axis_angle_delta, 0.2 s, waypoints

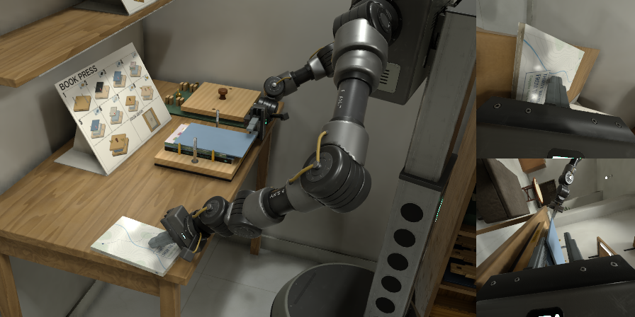R 423 72 74, -24 97 0, 4 1 100, 33. L 380 612 25, 78 19 -60, 59 14 80, 0. Base. Camera -248 1366 854, 41 -75 -51, -86 -51 6

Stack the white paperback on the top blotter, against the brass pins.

right position: 0.0 0.0 0.0; rotation: -0.59 -0.39 -0.71 0.1; gripper: 3.4
left position: -4.7 -2.5 -0.3; rotation: -0.16 0.54 0.83 1.8
base: 0.0 0.0 0.0
